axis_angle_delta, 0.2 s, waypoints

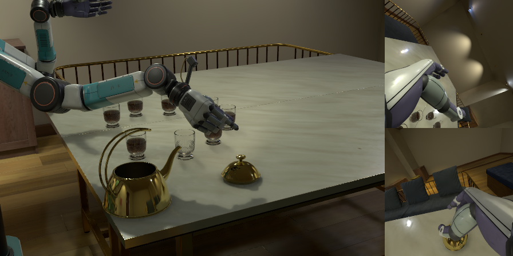R 641 -783 149, 79 -25 -56, -31 -95 0, 25, tips 15 17 122, 15 78 123, 7 36 87, -9 31 78, -19 33 70. L 523 5 420, 57 -81 17, -82 -55 12, 93, tips 15 10 122, 21 -103 119, 4 -105 123, -13 -106 119, -28 -101 98. Camera 85 -1775 521, 39 86 -32, 91 -42 -3

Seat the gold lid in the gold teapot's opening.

right position: 0.1 0.1 -1.6; rotation: -0.44 -0.69 -0.57 0.1; gripper: 2.5; thumb: 0.0 0.0 0.0; index: 0.0 0.0 0.0; middle: 0.0 0.0 0.0; ring: 0.0 0.0 0.0; little: 0.0 0.0 0.0
left position: 0.0 0.0 0.0
